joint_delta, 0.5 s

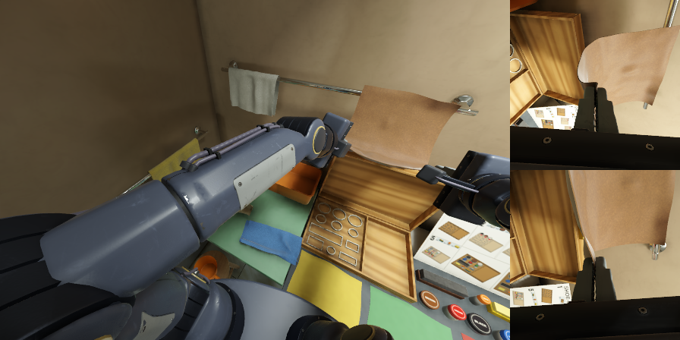R joints 49 -39 30 117 24 29 -117, 403 -306 470, 88 -17 -45, 44 -9 89, 2. L joints -103 28 -73 98 27 23 -110, 458 -103 470, 72 -52 -46, 38 -26 89, 2. Torso joints 580. Base. Head 15 45. Camera 49 21 736, 68 18 -71, 26 -97 0

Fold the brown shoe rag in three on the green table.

R563474560431460665581501 L467530416448449666571502 B500500500 E501500
